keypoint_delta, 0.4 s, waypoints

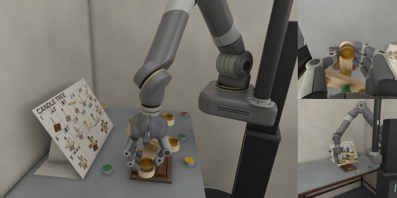R 6 423 574, -3 100 7, -99 -4 13, 40, tips 0 -33 176, 30 28 178, 0 30 178, -30 29 178. Base. Camera 544, 1 34 94, 100 -3 0

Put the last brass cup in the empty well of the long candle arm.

R500507501486499503516500499t500501500i500500500m500497499r500500500
